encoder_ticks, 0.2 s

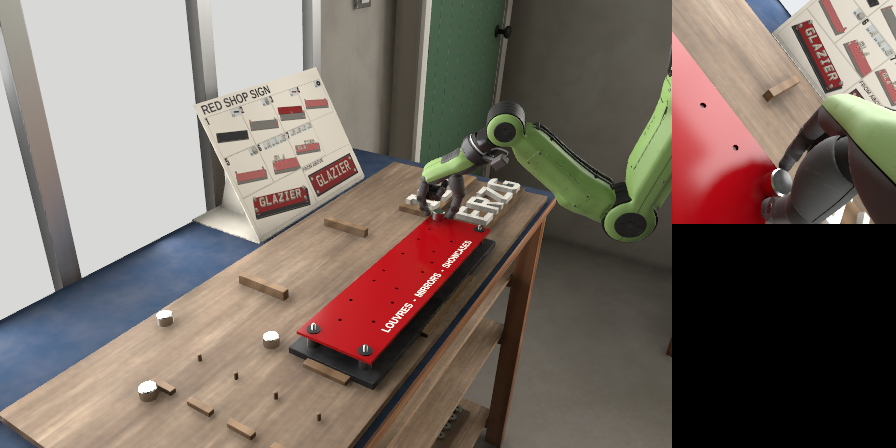R joints 5 7 123 -92 -1, 476 -208 68, 0 -13 -99, 100 0 0, 17, tips 15 24 124, 15 69 125, 7 44 74, -10 40 66. Torso joints 739. Base. Camera 408 878 579, 22 -86 -45, -97 -25 1
2110,2131,3451,1006,2038,17,15,24,124,15,69,125,7,44,74,-10,40,66,739,0,0,2048

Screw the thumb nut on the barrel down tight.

2114,2137,3448,996,2102,17,16,25,124,14,69,125,6,44,74,-10,40,65,739,0,0,2048
